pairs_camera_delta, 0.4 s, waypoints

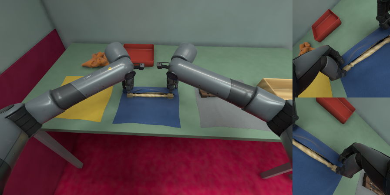R 123 -46 684, -2 84 55, 5 -55 84, 20, tips 17 28 124, 25 65 125, 6 65 124, -14 66 121. L -84 -44 679, 0 84 54, -4 54 -84, 21, tips 17 -28 124, 25 -65 125, 6 -65 125, -14 -65 121. Base. Head 0 49. Camera 536, 0 -66 -75

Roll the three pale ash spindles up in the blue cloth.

R: position x=+0 y=+3 z=+5 rotation rx=+0.3 ry=+0.0 rz=+0.0 grip=-1 thumb thumb_x=+0 thumb_y=+0 thumb_z=+0 index index_x=+1 index_y=+0 index_z=+0 ring ring_x=+0 ring_y=+0 ring_z=+0 | L: position x=+0 y=+5 z=+5 rotation rx=-0.6 ry=+0.1 rz=+0.0 grip=+1 thumb thumb_x=+0 thumb_y=+1 thumb_z=+0 index index_x=+0 index_y=+0 index_z=+0 middle middle_x=+0 middle_y=+1 middle_z=+0 ring ring_x=+0 ring_y=+0 ring_z=+0 | base forward=+0 left=+0 turn_left=+0.1 | head pan=+0.1 tilt=-0.1
